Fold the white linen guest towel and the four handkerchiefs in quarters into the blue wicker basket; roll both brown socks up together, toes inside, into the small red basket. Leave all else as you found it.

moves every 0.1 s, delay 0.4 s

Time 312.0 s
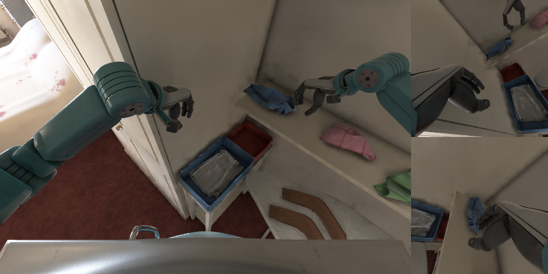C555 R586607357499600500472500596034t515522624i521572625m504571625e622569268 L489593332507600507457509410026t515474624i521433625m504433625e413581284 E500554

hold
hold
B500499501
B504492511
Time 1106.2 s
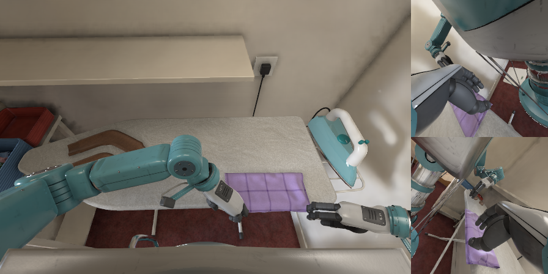C555 R580630275461591516415458532038t515520624i521574625m504573625e613580196 L516627280500600500409500542039t515480624i521426625m504426625e426590280 E500554

R481510502505511508500 L504496517500494500500
R482510502505511508500i500502500 L505497516500494500500
R482510502505511508500 L506498516500493500500
R482511503505511508500 L506499516500493500500
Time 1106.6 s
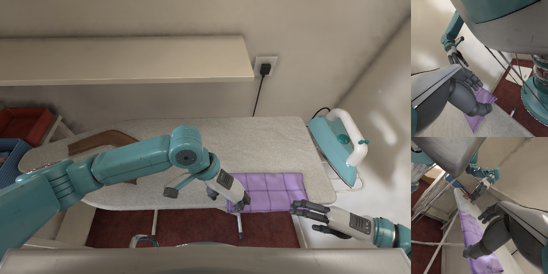C555 R573633275456586526424449539077t515501625i521593625m504593625e603585190 L517625285499600500407500535047t515484624i521423625m504422625e427589282 E500554

R482511503505511508500e473506495 L506499517500494500500
R482511503506511508500e479504496 L507500517501494500500
R482512503507511507500e479504498 L509500517501494500500
R481514504507511506500e476506501 L513501518500494500500
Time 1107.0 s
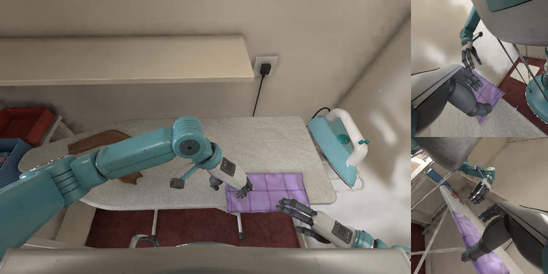C555 R564638277451577542440436547089t515495625i521598625m504598625e589590186 L520624293499600499403500525047t515484624i521423625m504422625e429588284 E500554

R479515506507511505500e475508504 L517502520500493500500
R480516507507511505500e474510507 L520503519500493500500
R482514508507511505500e472510509 L522503517500494500500
R486511508507511505500e476509510 L523504513501494499500
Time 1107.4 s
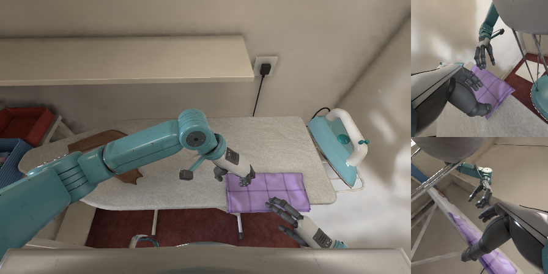C555 R556643279451566557456425549089t515495625i521598625m504598625e578593184 L523624301499600500401499516047t515484624i521423625m504422625e433587285 E500554

R490508507507510505500e483507510 L523505510501493499500
R495505506504506503500e494505508 L524506506500494500500
R499503507e503503506 L525506503500495500500
R501502508e505503505 L524508502501496500500e520495501
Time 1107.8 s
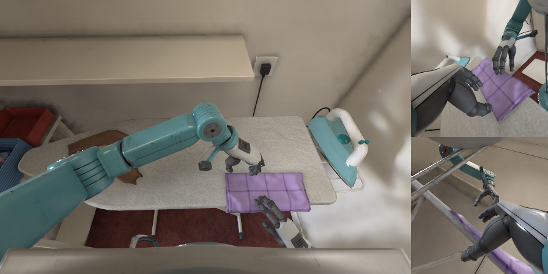C555 R548648282456557570469418547089t515495625i521598625m504598625e567596187 L531625308499600499400499507047t515484624i521423625m504422625e442586287 E500554

R501501508e504503505 L523510501501496500500e517492504
R500499510e505503505 L519511501e515491505
R500497511e506503505 L516510500500499499500e512492504
R500497511e505503504 L511509500e509494503
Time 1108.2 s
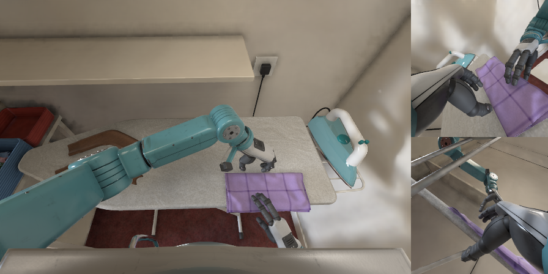C555 R546650286460550577477413544089t515495625i521598625m504598625e563599191 L543628311499600499400499498047t515484624i521423625m504422625e452585287 E500554

R500497509 L507507499e506496502
R500498505 L503504500
hold
hold
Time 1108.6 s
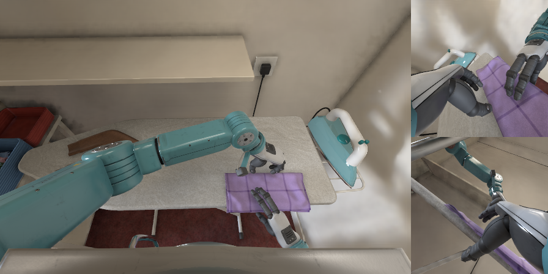C555 R546650290460550577477413545089t515495625i521598625m504598625e565600193 L551632311500600499400500494047t515484624i521423625m504422625e459581289 E500554

hold
R500495499
R500491499501500500500
R500490497
R500490496
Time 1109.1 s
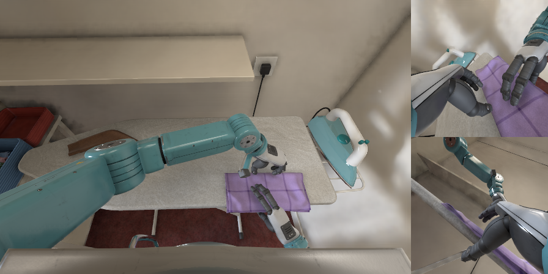C555 R546649292460550577477413545089t515495625i521598625m504598625e566601194 L552634311500600499400500494047t515484624i521423625m504422625e460580290 E500554

R500490496
R500489497
R500489498
R500489499
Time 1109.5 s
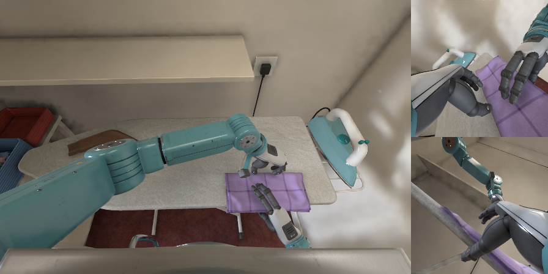C555 R546647292460549577477413544089t515495625i521598625m504598625e566600192 L552634311500600499400500494047t515484624i521423625m504422625e460580290 E500554

R500489499
R500490499
R500494500
hold
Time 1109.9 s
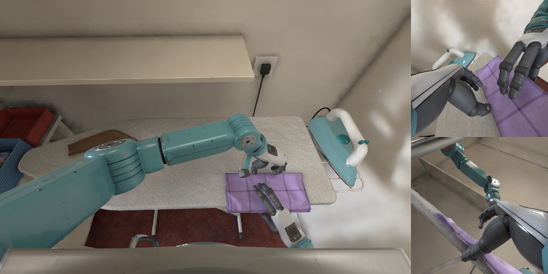C555 R546642290460550577477413544089t515495625i521598625m504598625e566597188 L552634311500600499400500494047t515484624i521423625m504422625e460580290 E500554

hold
R500501499t500502500i500497500m500497500
R501501499t500504500i500495500m500495500
R501502499t500504500i500495500m500495500
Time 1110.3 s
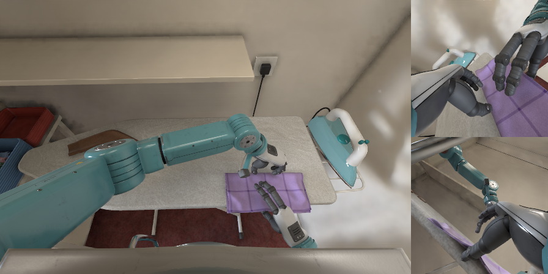C555 R546638290460550577477413544089t515495625i521598625m504598625e566596186 L552634311500600499400500494047t515484624i521423625m504422625e460580290 E500554

R501502499t500504500i500495500m500495500
R501502499t500504500i500495500m500495500
R501502499t500504500i500495500m500495500
R501502499t500504500i500495500m500495500
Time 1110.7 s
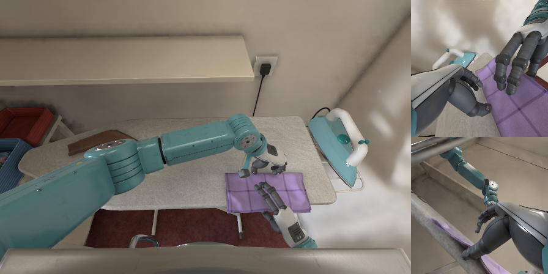C555 R546638290460549577477413544082t515497625i521594625m504595625e566596186 L552634311500600499400500494047t515484624i521423625m504422625e460580290 E500554

Rt500504500i500495500m500495500
R501501499i500495500m500495500
R501502499t500504500i500495500m500495500
R501502499t500504500i500495500m500495500
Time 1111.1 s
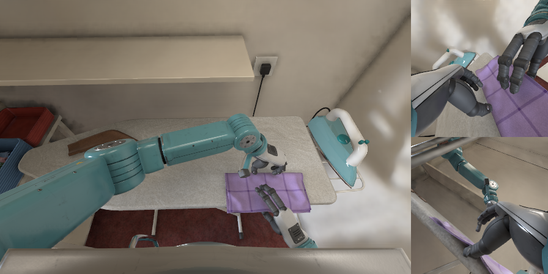C555 R547639289460549577477413544072t515502625i521589625m504589625e566596186 L552634311500600499400500494047t515484624i521423625m504422625e460580290 E500554

R501502499i500495500m500495500
R501502499t500504500i500495500m500495500
R500502499t500504500i500495500m500495500
R500502499t500504500i500495500m500495500
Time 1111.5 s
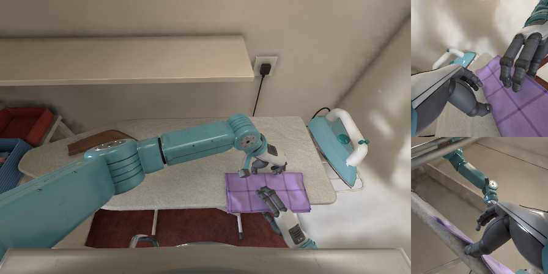C555 R547639289460549577477413544062t515506625i521583625m504583625e566596187 L552634311500600499400500494047t515484624i521423625m504422625e460580290 E500554

R501502499t500504500i500495500m500495500
R501501499t500504500i500495500m500495500
R501501499t500505500i500495500m500495500
R501502499t500505500i500495500m500495500
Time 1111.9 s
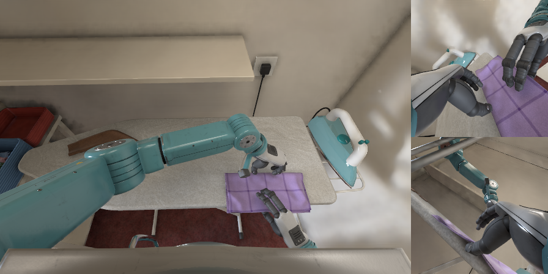C555 R547640288460549577477413544051t515511625i521577625m504577625e566596187 L552634311500600499400500494047t515484624i521423625m504422625e460580290 E500554

R500502499t500505500i500495500m500495500
R500502499t500505500i500495500m500495500e504500500
R501502499t500506500i500495500m500495500
R501502498t500506500i500495500m500495500
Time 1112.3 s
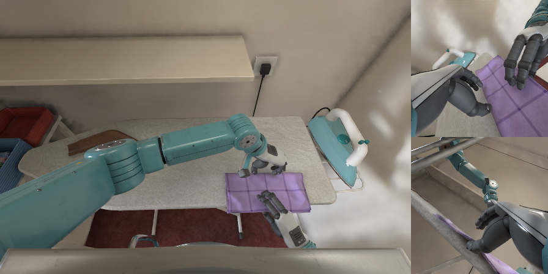C555 R548641288460549577477413544040t515516625i521571625m504571625e566596187 L552634311500600499400500494047t515484624i521423625m504422625e460580290 E500554

R501502499t500506500i500495500m500495500
R501502499t500506500i500495500m500495500
Rt500506500i500495500m500495500
R501502499t500506500i500495500m500495500
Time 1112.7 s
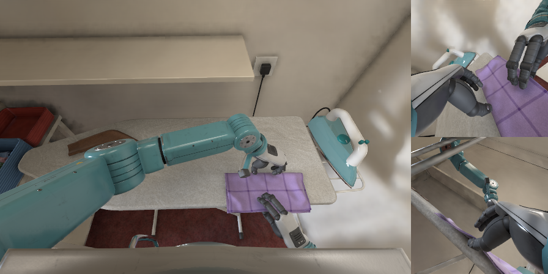C555 R548642288460549577477413544028t515522625i521564625m504565625e567596187 L552634311500600499400500494047t515484624i521423625m504422625e460580290 E500554

Rt500506500i500494500m500495500
R500502499t500506500i500494500m500495500
R500502499t500506500i500494500m500495500
Rt500506500i500494499m500495500
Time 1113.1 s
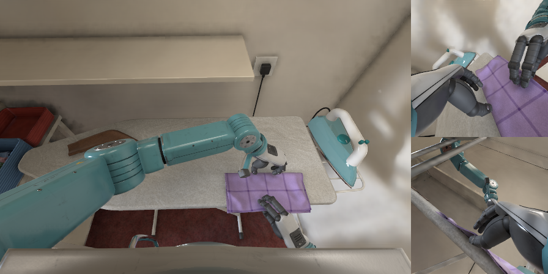C555 R548643287460549577477413544015t515528625i521559626m504559625e567596187 L552634311500600499400500494047t515484624i521423625m504422625e460580290 E500554

Rt500506500i500494499m500495500
Rt500507500m500494500
Rt500509499
Rt500512497i499493498m500496498
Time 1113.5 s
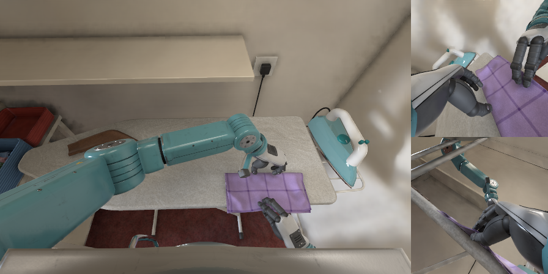C555 R548643287460549577477413544003t515535625i521552626m504553626e567596187 L552634311500600499400500494047t515484624i521423625m504422625e460580290 E500554

Rt502525491i498485494m501492495
Rt504535484i497478489m501488493
Rt504537482i497476488m501487493
Ri497476488
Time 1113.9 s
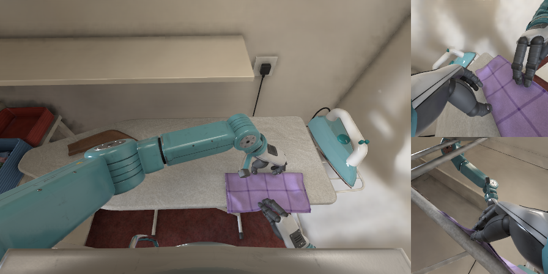C555 R548643287460549577477413544000t515536626i521551626m504550627e567596187 L552634311500600499400500494047t515484624i521423625m504422625e460580290 E500554

L500501500
Rm502488493 L501506499
L502510499e502498501
L502511500e502497502
L501511501e503498501
L501512500e503499500
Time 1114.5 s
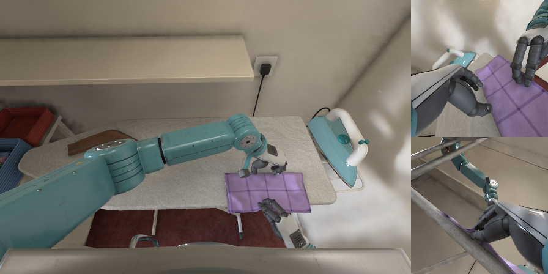C555 R548643287460549577477413544000t514537626i522550626m503549626e567596187 L552634311500600499400500494047t515484624i521423625m504422625e460580290 E500554

Rt504530487i497481491m502491494 L501512500501500500500e503499500
Rt503522492i498486494m502493496 L502512500e504499499
Rt503521493i498487495 L502510500e504499499
Rm503494497
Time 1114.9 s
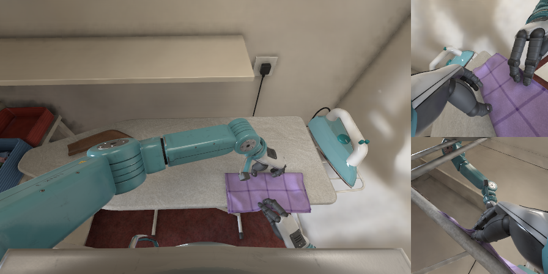C555 R548643287460549577477413544000t514537626i522550626m502549626e567596187 L553638311500600499400500494047t515484624i521423625m504422625e461580290 E500554

L500501500
hold
hold
hold
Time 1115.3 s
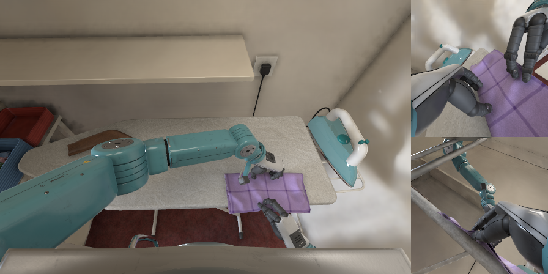C555 R548643287460549577477413544000t513537626i522549625m503549626e567596187 L553644311500600500400500494047t515484624i521423625m504422625e463579289 E500554

L500501500
L500503500
L500504500
L500505500
L500506500
Ri498488495 L499505500i500499501
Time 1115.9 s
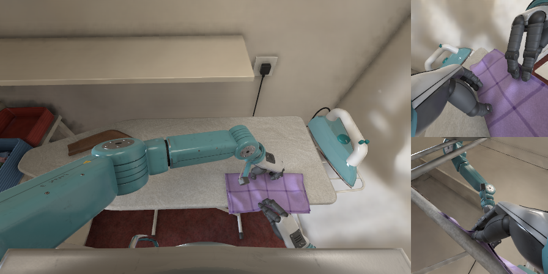C555 R548643287460549577477413544000t513537626i522549625m505549626e567596187 L553644311500600500400500494047t515484624i521423625m504422625e463579289 E500554

Rt503522493 Lt500498500m501499501
Rt503523492m500493497 Li500498501
Rt503521493i497489495
Li501497500
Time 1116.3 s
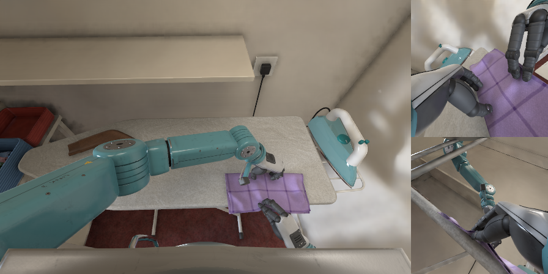C555 R549643287460549577477413544000t513537626i522549625m505549626e567596187 L554644311500600500400500494047t515485624i521424625m504423625e464580289 E500554

Lt500498500
R501500500 Li500499500
Rt505521492i500487494 Lt500494500i500504500m500505500
Rt505522492i500486494m501493496
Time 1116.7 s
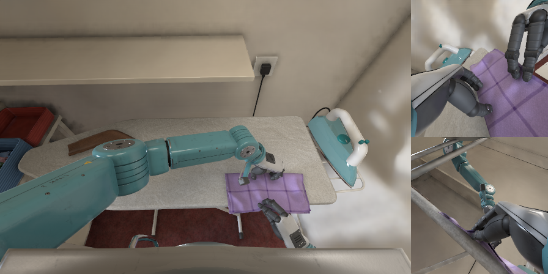C555 R549643287460549577477413544000t513537626i521549625m504549626e567596187 L554644311501600500400501495047t515485624i521424625m505423625e464580289 E500554

Rt504523492 L499504500i500505500
Rm501492496 Lt500495500i500505500m500505500
Rt504523491 L498505500t500495500i500505500m500505500
Rt504523491 Li500505500m500505500
Rt504524490m501491495 Lt500495500i500506500m499505500
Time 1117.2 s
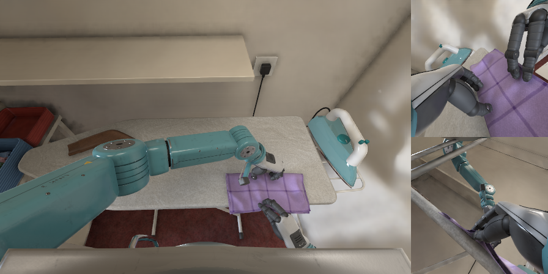C555 R549643287460549577477413544000t513538625i524548625m504549626e567596187 L554644311501600501400501494043t515483624i521425625m505425625e464580289 E500554

Ri494489495 Lt500494500i500506500m499505500
Rt504525490 Li500501500m500505500
Ri495487494m500490495 Lt500494500m500506500
Rt506526490i499485493 Lt500494500m500506500
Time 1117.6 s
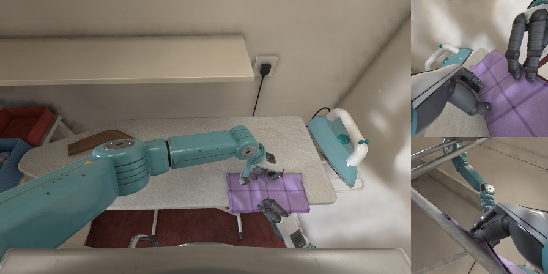C555 R549643287460549577477413544000t513539625i526546624m504550626e567596187 L554644311501600500400501494038t515481625i521427626m505430625e464580289 E500554

Lt500494500m500506500
Rt506527489i498484493 Lt500493499m500506499
Rt506528488m501489494 Lt500498499m500506499
Ri498484492 Lm500506499
